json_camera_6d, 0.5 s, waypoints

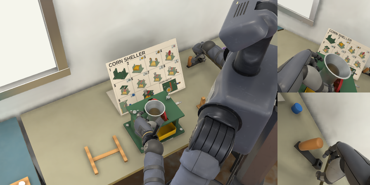R 367 -210 1811, 35 42 84, -55 -63 54, 28, tips 15 17 124, 15 76 126, 6 43 74, -10 40 66, -22 39 60. L 53 108 1317, 43 -24 87, 86 39 -32, 54, tips 14 0 125, 15 -94 126, 6 -44 74, -10 -41 66, -21 -39 60. Base. Camera 2071, 1 -65 -76
{"right": {"position": [0.367, -0.210, 1.811], "rotation": [-0.760, 0.650, -0.009, -0.549, -0.634, 0.545], "gripper": 0.028, "thumb": [0.015, 0.017, 0.124], "index": [0.015, 0.076, 0.126], "middle": [0.006, 0.043, 0.074], "ring": [-0.010, 0.040, 0.066], "little": [-0.022, 0.039, 0.060]}, "left": {"position": [0.053, 0.108, 1.317], "rotation": [0.268, -0.888, -0.374, 0.861, 0.395, -0.321], "gripper": 0.054, "thumb": [0.014, 0.000, 0.125], "index": [0.015, -0.094, 0.126], "middle": [0.006, -0.044, 0.074], "ring": [-0.010, -0.041, 0.066], "little": [-0.021, -0.039, 0.060]}, "base": [0.000, 0.000, 0.000]}

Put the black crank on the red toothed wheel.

{"right": {"position": [0.371, -0.198, 1.828], "rotation": [-0.760, 0.650, -0.009, -0.549, -0.635, 0.543], "gripper": 0.000, "thumb": [0.015, 0.028, 0.124], "index": [0.015, 0.063, 0.125], "middle": [0.006, 0.043, 0.074], "ring": [-0.010, 0.040, 0.066], "little": [-0.021, 0.039, 0.059]}, "left": {"position": [0.024, 0.134, 1.270], "rotation": [0.268, -0.888, -0.374, 0.861, 0.395, -0.322], "gripper": 0.054, "thumb": [0.015, 0.000, 0.125], "index": [0.015, -0.093, 0.125], "middle": [0.006, -0.044, 0.074], "ring": [-0.010, -0.041, 0.066], "little": [-0.021, -0.039, 0.060]}, "base": [0.000, 0.000, 0.000]}
